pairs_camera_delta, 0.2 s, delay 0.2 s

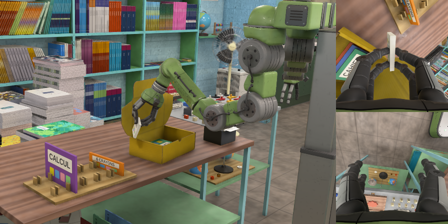R 662 -68 2423, -4 97 25, -55 19 -82, 126, tips 18 -74 147, 18 74 147, -18 74 147, -18 -74 147. L -120 36 1829, -52 82 23, -85 -45 -28, 6, tips 18 11 146, 18 -12 146, -18 -12 146, -18 11 146. Base. Camera 675, 4 -97 -25

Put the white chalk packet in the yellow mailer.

R: position x=+0 y=+0 z=+0 rotation rx=+0.1 ry=+0.0 rz=+0.0 | L: position x=+42 y=-5 z=+54 rotation rx=-1.3 ry=+14.7 rz=+10.9 grip=-6 thumb thumb_x=+0 thumb_y=-9 thumb_z=-4 index index_x=+0 index_y=+14 index_z=-6 middle middle_x=+0 middle_y=+13 middle_z=-5 ring ring_x=+0 ring_y=-12 ring_z=-5 | base forward=+0 left=+0 turn_left=+0.0
